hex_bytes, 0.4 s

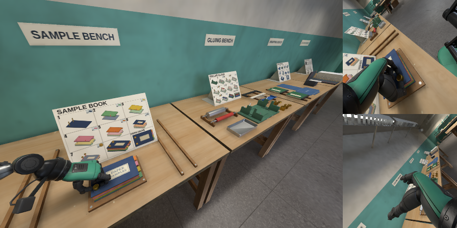R 302 -122 93, -52 -8 85, 84 -20 50, 96, tips 15 -12 123, 21 106 124, 4 106 125, -13 107 122, -28 104 102. L -277 471 225, 1 100 1, -90 1 -44, 11, tips 18 -29 106, 18 -65 108, 6 -45 69, -10 -41 62, -21 -40 56. Base. Camera 1337, 1 53 85, 100 -1 0

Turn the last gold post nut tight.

800800800800800800000800800800800800800800800800800800800800800800800800800800800800FFF7E079D7EA81D87C7E8800800800800800800800800800800800800
